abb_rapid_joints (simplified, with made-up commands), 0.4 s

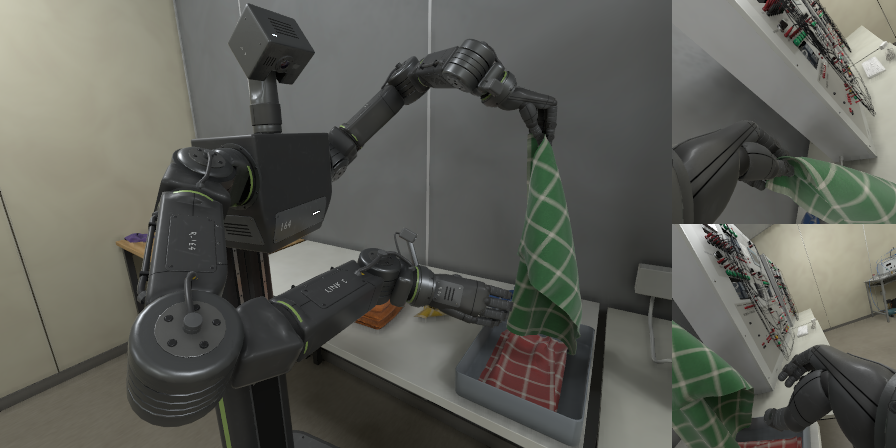R joints 55 46 -84 126 -12 -55 152, 505 -19 282, 39 83 -40, 91 -41 6, 37, tips 12 15 105, 17 64 105, 4 64 106, -11 64 102, -23 66 91. L joints 139 32 -121 104 75 -81 89, 570 173 519, 22 17 -96, -88 -39 -27, 0, tips 12 -40 104, 18 -48 107, 2 -40 107, -11 -38 102, -23 -40 91. Torso joints 812. Base. Camera 527 -567 547, -47 84 -25, 88 47 -6
T_ROB_R: MoveAbsJ [55.2,45.9,-84.2,125.9,-11.9,-54.7,152.4], v10, fine, tool0;
T_ROB_R: g_MoveTo 36.6;
T_ROB_R: Set_thumb [12.1,14.8,104.8];
T_ROB_R: Set_index [17.5,64.0,105.2];
T_ROB_R: Set_middle [3.6,64.0,105.6];
T_ROB_R: Set_ring [-10.7,64.1,101.9];
T_ROB_R: Set_little [-23.1,66.2,91.4];
T_ROB_L: MoveAbsJ [138.8,31.8,-120.7,103.6,75.4,-80.9,89.4], v10, fine, tool0;
T_ROB_L: g_MoveTo 0.0;
T_ROB_L: Set_thumb [12.3,-40.0,104.4];
T_ROB_L: Set_index [17.5,-47.5,106.8];
T_ROB_L: Set_middle [2.1,-40.0,106.5];
T_ROB_L: Set_ring [-10.5,-38.0,102.2];
T_ROB_L: Set_little [-22.8,-39.7,91.4];
Set_torso [812.3];
Set_base [0.0,0.0,0.0];

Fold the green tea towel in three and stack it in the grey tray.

T_ROB_R: MoveAbsJ [40.4,44.3,-73.1,129.1,-24.3,-57.8,156.1], v150, fine, tool0;
T_ROB_R: g_MoveTo 36.9;
T_ROB_R: Set_thumb [12.2,14.8,104.8];
T_ROB_L: MoveAbsJ [145.5,21.0,-126.4,99.9,84.3,-82.6,95.6], v150, fine, tool0;
T_ROB_L: Set_thumb [17.4,-70.2,87.9];
T_ROB_L: Set_index [16.3,-26.8,97.7];
T_ROB_L: Set_middle [4.8,-29.5,100.5];
T_ROB_L: Set_ring [-10.5,-38.5,102.1];
T_ROB_L: Set_little [-22.7,-40.4,92.2];
